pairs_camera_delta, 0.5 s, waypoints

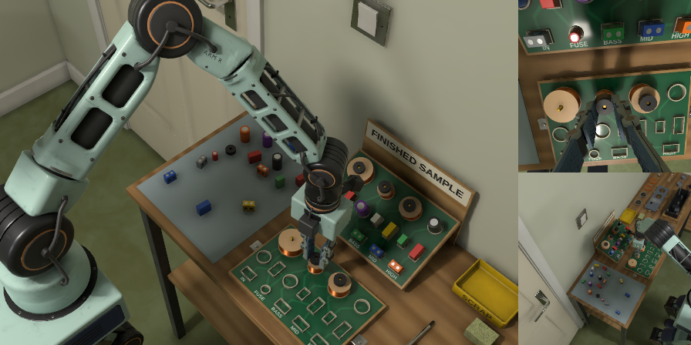R 115 163 1244, 2 63 77, 79 46 -40, 24. Base. Camera 1131, -1 -63 -77

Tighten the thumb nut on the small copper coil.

position x=+0 y=-1 z=+0 rotation rx=+0.1 ry=+4.3 rz=+5.3 grip=+15 | base forward=+0 left=+0 turn_left=+0.0
